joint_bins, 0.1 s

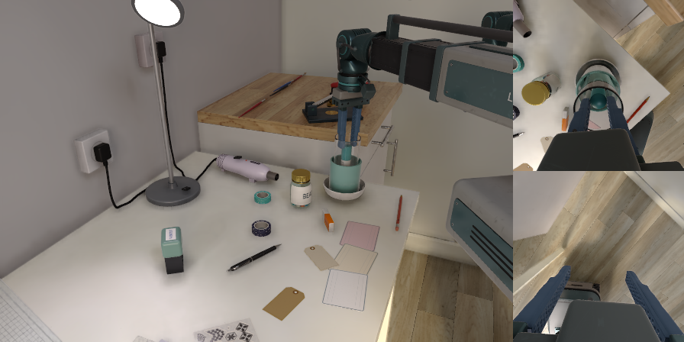R joints 0 178 165 0 -90 0, 794 -169 154, 0 0 -100, 0 -100 0, 80. L joints 13 71 89 0 -89 0, 599 301 154, 1 0 -100, 23 -97 0, 24. Torso joints 654. Camera -338 618 556, 89 -8 -44, -11 -99 -3

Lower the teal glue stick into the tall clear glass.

128 128 128 128 128 128 255 128 128 128 128 128 128 63 127
